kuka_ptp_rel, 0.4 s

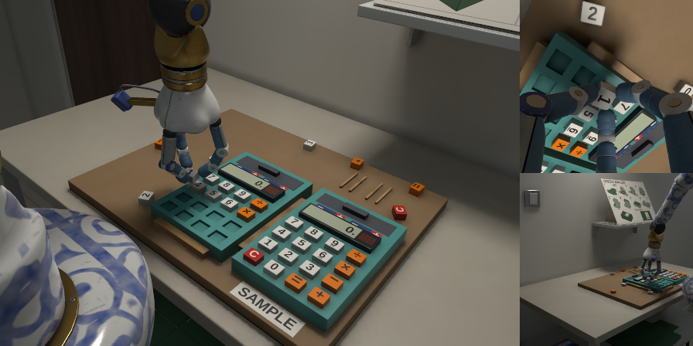R joints -35 21 -22 133 25 25 -16, 399 103 883, 8 7 -99, 99 14 9, 20, tips 0 -18 146, 16 9 146, -15 9 146. Torso joints 534. Base. Camera 17 -328 1252, 66 51 -55, 64 -77 5

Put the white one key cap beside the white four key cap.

PTP_REL {A1 0.57, A2 -0.23, A3 0.83, A4 4.44, A5 3.83, A6 -4.39, A7 2.82}
GRIP(5.6)
